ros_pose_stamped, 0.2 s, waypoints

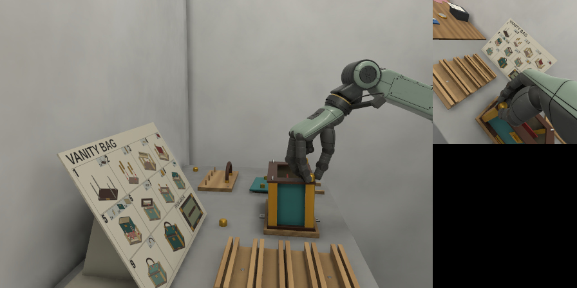R 670 166 156, -1 1 -100, 95 31 -1, 11, tips 17 40 148, 32 69 151, 8 71 149, -13 52 68. Base. Camera 747 967 373, 19 -97 -18, -98 -19 -1
pose: {position: {x: 0.6695, y: 0.1655, z: 0.1560}, orientation: {x: -0.589, y: -0.808, z: -0.002, w: 0.009}}
gripper: {position: 0.0111}
thumb: {thumb_x: 0.0171, thumb_y: 0.0400, thumb_z: 0.1484}
index: {index_x: 0.0319, index_y: 0.0694, index_z: 0.1506}
middle: {middle_x: 0.0079, middle_y: 0.0709, middle_z: 0.1494}
ring: {ring_x: -0.0133, ring_y: 0.0516, ring_z: 0.0679}
base: {forward: 0.0000, left: 0.0000, turn_left: 0.000}

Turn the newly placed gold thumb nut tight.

pose: {position: {x: 0.6705, y: 0.1649, z: 0.1556}, orientation: {x: -0.694, y: -0.720, z: 0.001, w: 0.005}}
gripper: {position: 0.0000}
thumb: {thumb_x: 0.0223, thumb_y: 0.0565, thumb_z: 0.1435}
index: {index_x: 0.0290, index_y: 0.0606, index_z: 0.1474}
middle: {middle_x: 0.0077, middle_y: 0.0645, middle_z: 0.1466}
ring: {ring_x: -0.0133, ring_y: 0.0511, ring_z: 0.0679}
